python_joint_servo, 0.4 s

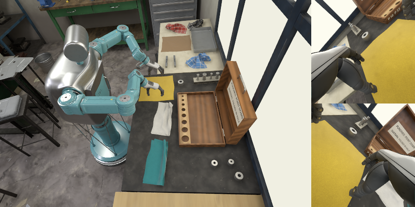R joints 98 5 -101 101 -133 85 -80, 499 52 49, 1 0 -100, 100 2 1, 80, tips 15 -1 124, 21 94 126, 4 94 126. L joints 91 66 -94 129 40 -69 75, 492 257 49, 2 0 -100, -100 -2 -2, 80, tips 15 1 124, 21 -94 126, 4 -94 125. Torso joints 222. Base. Camera 675 -815 1005, -13 63 -77, 99 6 -12
right.servo_j([1.710, 0.090, -1.756, 1.759, -2.328, 1.490, -1.392])
right.gripper.move(0.080)
right.move_thumb(0.015, -0.001, 0.124)
right.move_index(0.021, 0.094, 0.126)
right.move_middle(0.004, 0.094, 0.126)
left.servo_j([1.585, 1.150, -1.648, 2.251, 0.706, -1.197, 1.312])
left.gripper.move(0.080)
left.move_thumb(0.015, 0.001, 0.124)
left.move_index(0.021, -0.094, 0.126)
left.move_middle(0.004, -0.094, 0.125)
torso.move(0.222)
base.move(0.000, 0.000, 0.000)

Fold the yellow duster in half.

right.servo_j([1.660, 0.080, -1.805, 1.730, -2.387, 1.452, -1.366])
left.servo_j([1.510, 1.134, -1.670, 2.218, 0.613, -1.155, 1.356])
